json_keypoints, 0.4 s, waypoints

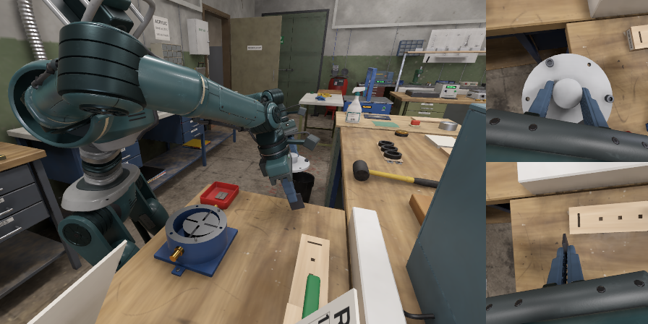R 555 -226 140, 37 0 -93, -18 -98 -7, 4. L 601 23 142, 33 -32 -89, -67 -74 2, 43. Base. Camera 434 -707 443, 0 91 -40, 100 0 0
{"right": {"points": [510.2, -225.2, 251.0, 557.3, -213.9, 140.5, 553.1, -237.4, 138.9]}, "left": {"points": [561.6, 61.4, 249.2, 579.4, 0.0, 142.8, 622.0, 46.6, 141.8]}, "base": [0.0, 0.0, 0.000]}

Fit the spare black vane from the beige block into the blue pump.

{"right": {"points": [510.2, -224.6, 250.9, 556.8, -215.3, 140.3, 553.3, -235.0, 138.9]}, "left": {"points": [560.7, 61.4, 250.4, 582.9, 4.0, 144.0, 618.9, 43.4, 143.7]}, "base": [-1.0, -2.0, -0.051]}
